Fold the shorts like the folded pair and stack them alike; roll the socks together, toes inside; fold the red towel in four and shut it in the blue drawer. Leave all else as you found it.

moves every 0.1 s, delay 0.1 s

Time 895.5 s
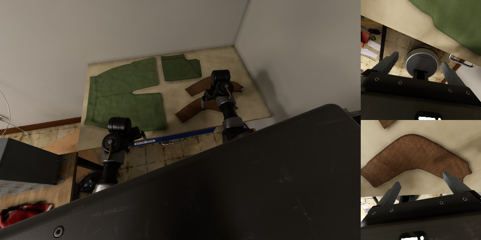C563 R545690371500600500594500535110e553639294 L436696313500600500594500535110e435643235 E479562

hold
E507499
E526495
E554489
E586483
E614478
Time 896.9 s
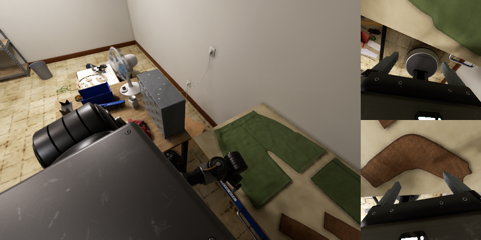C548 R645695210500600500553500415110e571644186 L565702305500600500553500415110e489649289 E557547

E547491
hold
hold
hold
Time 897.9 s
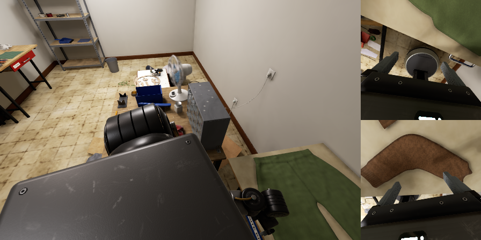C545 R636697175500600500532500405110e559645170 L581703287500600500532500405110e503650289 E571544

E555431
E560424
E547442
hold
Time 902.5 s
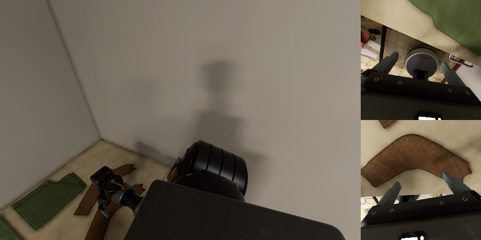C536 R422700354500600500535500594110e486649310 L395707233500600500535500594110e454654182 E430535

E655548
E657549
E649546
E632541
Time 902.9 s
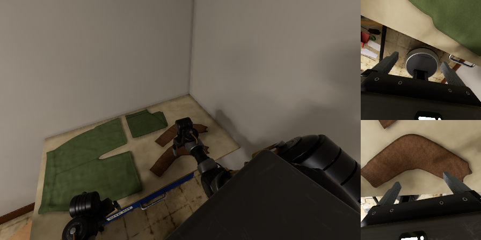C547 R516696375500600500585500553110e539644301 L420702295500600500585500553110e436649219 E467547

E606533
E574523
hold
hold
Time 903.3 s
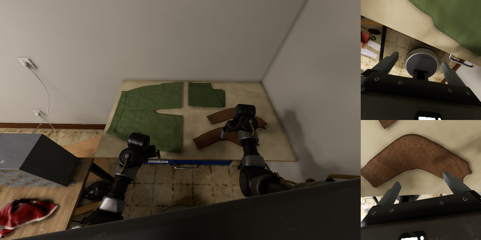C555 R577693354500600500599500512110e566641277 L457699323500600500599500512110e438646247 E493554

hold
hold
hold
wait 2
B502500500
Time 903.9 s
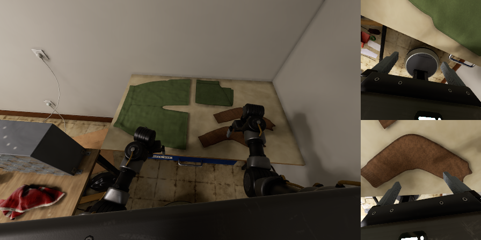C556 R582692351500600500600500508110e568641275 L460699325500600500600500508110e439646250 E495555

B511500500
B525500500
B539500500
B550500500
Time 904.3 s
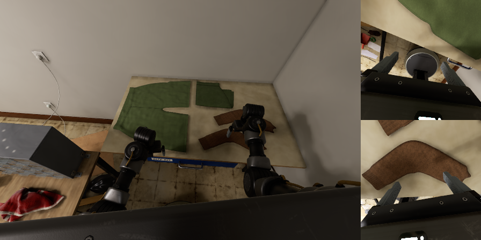C555 R582692353500600501600500508110e568641275 L460698326500600501600500508110e439646250 E495555

B558500500
B561500500
B559500500
B554500500
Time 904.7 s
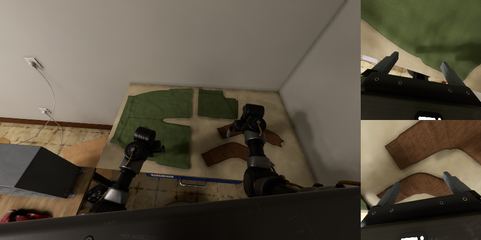C556 R582693351500600500600500508110e569641271 L460699324500600500600500508110e439646246 E495555

B545500500
B535500500
B520500500
hold
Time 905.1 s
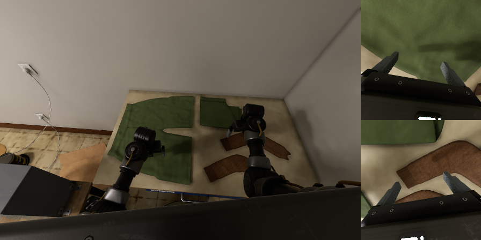C556 R582693351500600500600500508110e568641272 L460699324500600499600500508110e439645247 E495555

hold
hold
hold
hold
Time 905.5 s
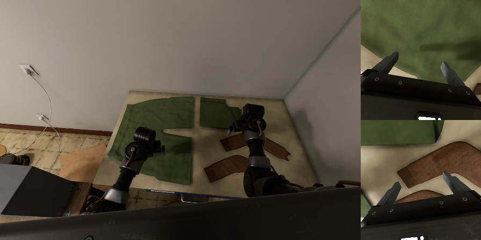C555 R582692352500600500600500508110e568641276 L460699325500600500600500508110e439646251 E495555

R493501497500497500500 L495500502500504500500
R487500489500494500495 L491498499500509500495
R483499483500493500500 L488497497500511500500
R484499484500493500500 L488497497500510500500
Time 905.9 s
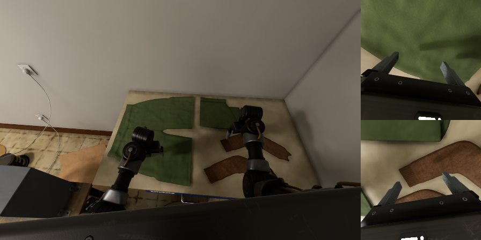C556 R578693348500600500599500513105e567642272 L458698324500600500600500500105e438646249 E495555

R489500491 L492498499500506500500
R496501498
Re505500501
hold
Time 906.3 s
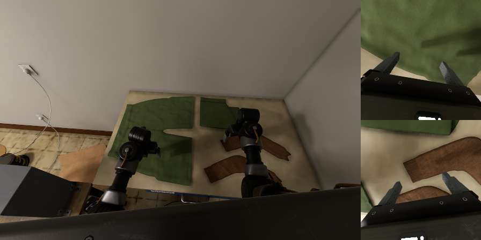C556 R575692345500600500598500518105e566644268 L455698324500600500600500493105e438646248 E495555

R496500495500498500497 L497499499500503500497
R488499489500494500500 L491498499500508500497
R487500489500494500500 L490499499500508500500
R493500495e502500496 L495500500500504500500
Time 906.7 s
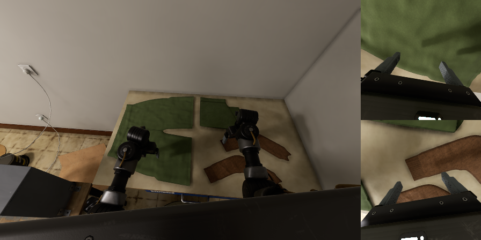C556 R572692343500600500597500523102e566644267 L453697324500600500599500486102e438646248 E495555

Re505499501
R497501498500498500500 L498499501500503500500
R489501491500495500500 L492499500500508500500
R481500484500492500495 L486498499500512500495
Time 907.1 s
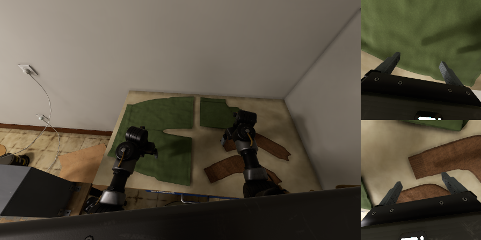C556 R570693341500600500596500526102e567644265 L452697324500600500598500481102e438646248 E495555

R478499482500491500500 L483498498500513500500
R477500481500490500492e501503485 L483498499500514500492
R477502482500490500500 L483499500500515500500
R477503481500489500496 L482499500500516500496
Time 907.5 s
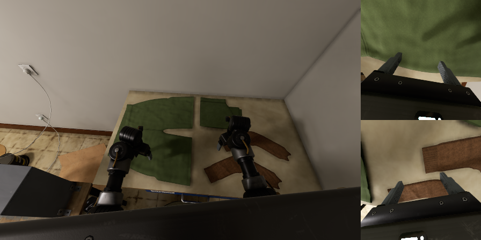C556 R561693334500600500592500539094e567646259 L446697324500600500592500462094e438646248 E495555

R476502481500489500500 L481499500500516500500
R474501479499489500497 L480499500500516500497
R473501479499489500500 L479499500500517501500
R473502480500488501496 L479500500500517501496
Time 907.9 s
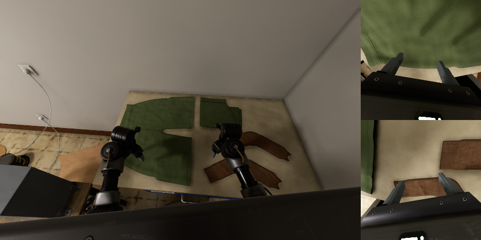C556 R549694325501600500584500555087e566647251 L436696324500600500579500439087e437646248 E495555

R472503479500488501500 L479500501500517500500
R472502479500488500496 L479500501500517500496
R473502480500488500500e502501492 L479499501500517500500
R474503481500487501496 L478500501500517500496
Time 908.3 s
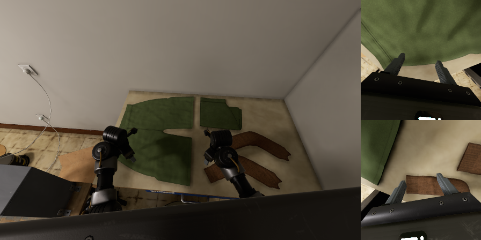C556 R539695317501600500574500567079e566648246 L428696324500600500564500423079e437646249 E495555

R474503481500485501500 L479501502500517500500
R474503481499484500496 L479502503500516500496
R474503482499484500500 L479502505500516500500
R475504484500485500496 L479502505500515501496
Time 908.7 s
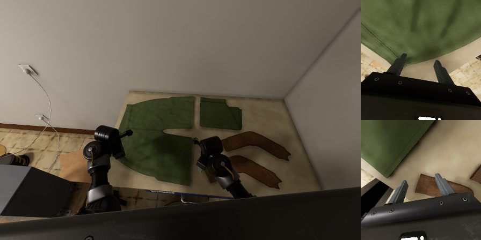C556 R528696310500600500558500581071e566648243 L420697325501600500543500410071e435645252 E495555

R476504484500485501500 L480503506500515501500
R478504485500486501497 L481503507500514500497
R479504485500486500500 L482503507500513500500
R480505486500487500497 L483504507500513500497
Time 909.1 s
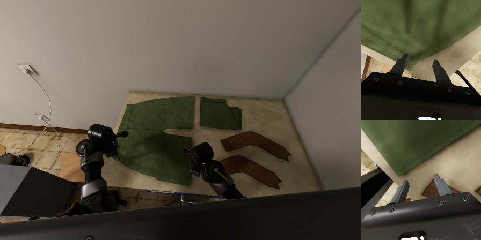C556 R518697303500600500540500592064e564648242 L411698328500600500523500403064e430644256 E495555

R480505487500488500500 L483504507500513500500
R481504488500488500497 L484504507500512500497
R482504489500488500500 L484504507500511500500
R482504489500489501497 L484504507500511500497
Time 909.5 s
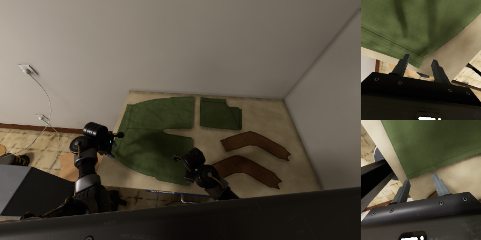C556 R509700297501600500520500598058e563648242 L404700331500600499503499400058e422642261 E495555

R482504489500490501500 L485503507501511500500
R486503491499492500500 L488503505500508500500
R493501495500495500500 L493501503500504500500
hold
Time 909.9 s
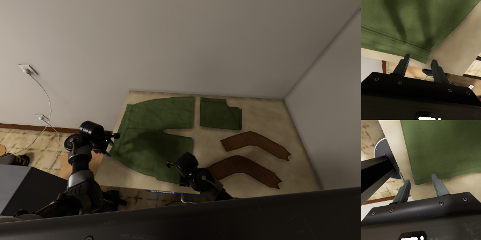C556 R503701294500600500509500600055e561648242 L399701334500600499492499400055e418640264 E495555

hold
hold
R500500500
hold
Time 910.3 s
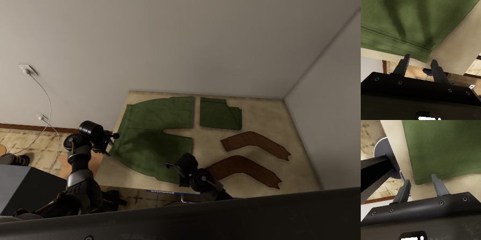C556 R503701294500600500509500600055e561648242 L399701334500600500492500400055e417640264 E495555

R500502500 L500502500
R501506500 L501506500
R502510499500500500497 L502510499
R502513498 L501513499
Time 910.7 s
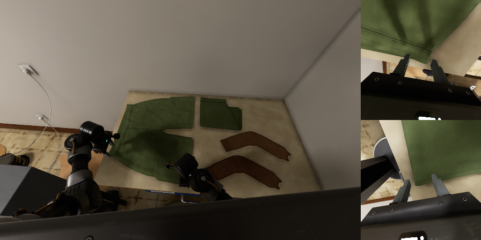C556 R503703294500600500509500600055e561648242 L399703334500600500492500400055e417640264 E495555

R501514499 L501514499
R501515499 L501514499
R501514499 L501513499
R502512499 L501511500
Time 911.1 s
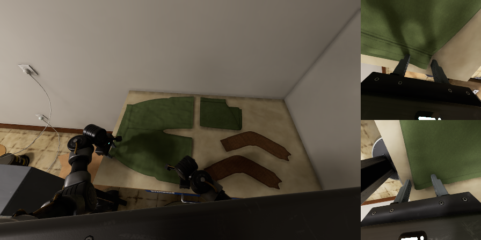C556 R504709293500600500509500600052e561648241 L399709333500600499492499400055e413640263 E495555

R502509499 L501509500
R501505499499500500497
R501505500 L501506499
L501506499499501500500
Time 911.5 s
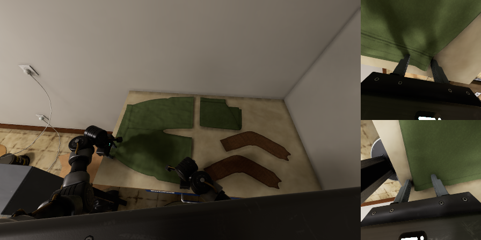C556 R504711294499600501509499600052e561648242 L399710334500600501492501400055e411640264 E495555

L501506499
hold
hold
R501504500498500499495 L501504501498500499493
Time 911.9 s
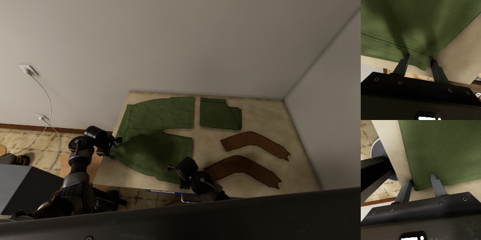C556 R504710294500600501509499600049e561648241 L399710334499600502491502400055e411640263 E495555

R502503502498500500489 L501503502498500499486
R502502502 L501503503
R501502502499500500494 L501503503498500500479
R501503503 L501503502
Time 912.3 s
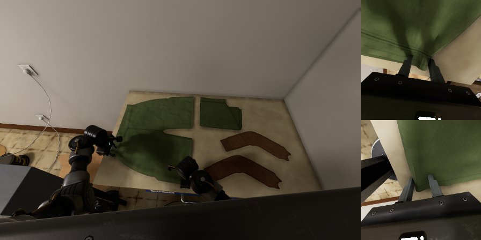C556 R504710294499600500509500600033e561648241 L400710335500600501492502400035e412639263 E495555

R501503503499500499494 L501503502499500500493
R501503504 L500504503
R501503504 L500503503
hold
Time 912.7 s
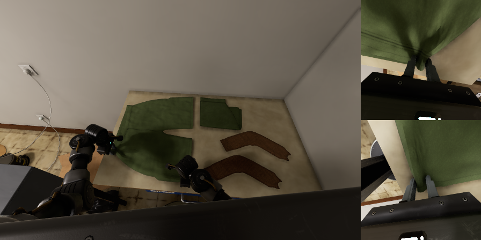C556 R504710296500600500508500600026e560648242 L400710336500600501492501400026e411639265 E495555

hold
hold
R501503502499501500493 L500503502499500500493
R501503503499501500490 L500504503499500500490
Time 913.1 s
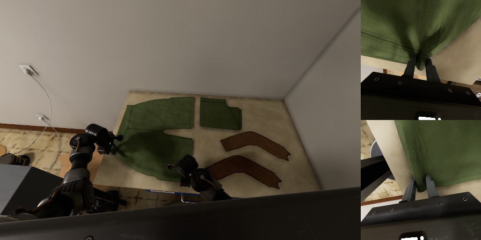C556 R504710296500600500508500600026e560648242 L400710337500600501492501400026e411639266 E495555

R501503504500500500490 L500504504499500500490
R501503504 L500503504
R500503502499500500492 L500503501499500500492
R500503501499500499492 L500504501500500500492
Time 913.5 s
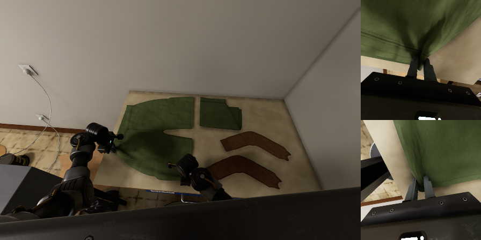C556 R504710297500600500509500600016e559648242 L400710338500600500492500400016e411638267 E495555

R500503501499500499492 L500504501500500500492
R501503500499500500494
R501503500500500500494
R501503500500500500494
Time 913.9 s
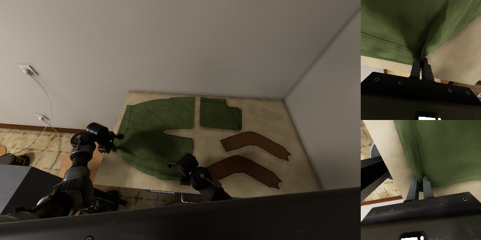C556 R504710297500600500509500600012e559648242 L400710338500600501491501400006e411638267 E495555

hold
R500504500
hold
hold
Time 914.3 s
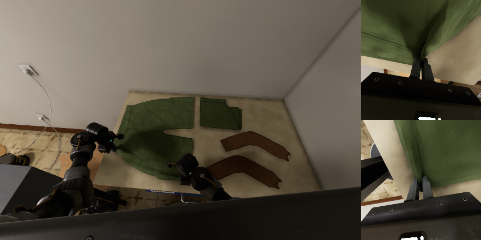C556 R504710297500600500509500600011e559648242 L400710338500600501491501400006e411638267 E495555

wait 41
R501496502501500500500 L499498500500500500500
R501488505503500501500 L499493501
R501482507505500502495 L500489503501500500500
R501479508505500502495 L500486503502500500500
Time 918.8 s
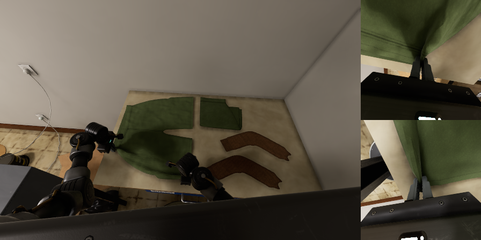C556 R505708298499600502509498600009e561648242 L400709338500600501491501400006e412638266 E495555

R501478509507500502495 L501486503503500500500
R501477511509500503500 L500486504504500500500
R501476515510500504500 L500487505505500500500
R501475519511500505500 L500486506505500500500
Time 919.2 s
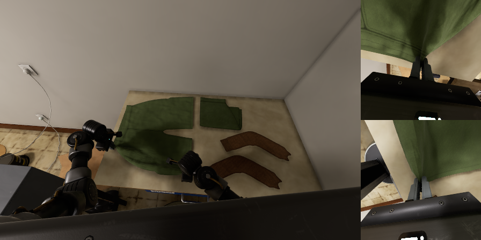C556 R505698302496599512509488599007e566648244 L400703340501600505491505401006e414639266 E495555

R501474521513500505500 L501486506505500499500
R503475522513500505500 L500486506505500499500
R503474524514500505500 L500487506506500500500
R502475524513500505500 L500488507506500500500
